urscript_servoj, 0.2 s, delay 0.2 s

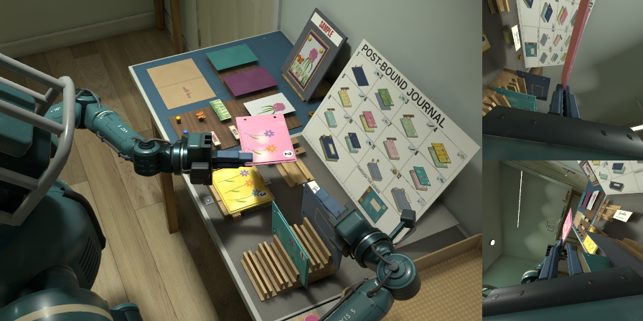R joints 59 24 -26 64 -60 85 -6, 567 -98 233, -7 99 -9, 51 -4 -86, 18. L joints 48 51 -64 135 -15 -52 -13, 490 88 195, 91 -42 0, 1 3 100, 3. Torso joints 301. Base. Camera 146 -652 1021, 29 64 -71, 92 -40 0
servoj([1.0313, 0.4246, -0.4555, 1.1248, -1.0400, 1.4895, -0.1002]) # right
rq_move(214) # right
servoj([0.8387, 0.8857, -1.1177, 2.3599, -0.2615, -0.9074, -0.2283]) # left
rq_move(248) # left
set_torso([0.301])
set_base([0.000, 0.000, 0.0000])

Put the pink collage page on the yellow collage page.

servoj([0.9615, 0.5285, -0.3922, 1.2256, -1.0766, 1.5789, -0.5149]) # right
servoj([0.6121, 0.8115, -1.1432, 2.3540, -0.5901, -1.0678, -0.1307]) # left
rq_move(255) # left
